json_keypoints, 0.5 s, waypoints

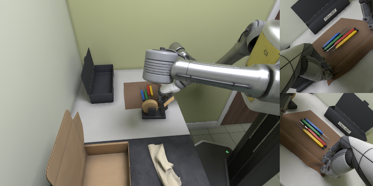R 539 -218 817, 0 -1 -100, 87 50 0, 0, tips 17 40 135, 25 60 136, 7 53 136, -11 51 132. L 463 -30 817, 0 0 -100, -97 -24 0, 0, tips 17 -41 136, 26 -54 136, 6 -53 136, -11 -51 131. Base. Camera 420 674 1464, 20 -74 -65, -96 -27 1
{"right": {"points": [538.2, -216.8, 936.8, 529.9, -222.6, 816.8, 547.4, -212.5, 816.8], "thumb": [16.8, 40.3, 135.0], "index": [24.7, 60.4, 135.5], "middle": [6.8, 53.1, 136.2], "ring": [-10.9, 51.3, 131.7]}, "left": {"points": [463.5, -29.3, 937.1, 453.5, -32.1, 817.1, 472.9, -27.4, 817.0], "thumb": [16.9, -41.5, 136.0], "index": [25.7, -54.2, 135.7], "middle": [6.5, -53.5, 136.0], "ring": [-10.8, -51.4, 131.4]}, "base": [0.0, 0.0, 0.000]}

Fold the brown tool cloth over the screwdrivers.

{"right": {"points": [542.3, -216.8, 945.8, 533.6, -221.6, 825.8, 551.0, -211.6, 825.8], "thumb": [17.8, 44.2, 134.2], "index": [24.9, 52.3, 134.5], "middle": [6.7, 50.1, 135.2], "ring": [-10.9, 51.5, 131.7]}, "left": {"points": [467.2, -28.0, 946.8, 457.4, -30.5, 826.8, 477.0, -25.7, 826.8], "thumb": [20.9, -75.8, 120.8], "index": [20.2, -36.6, 127.7], "middle": [5.5, -45.0, 131.0], "ring": [-10.8, -51.8, 131.4]}, "base": [0.2, -0.3, -0.001]}
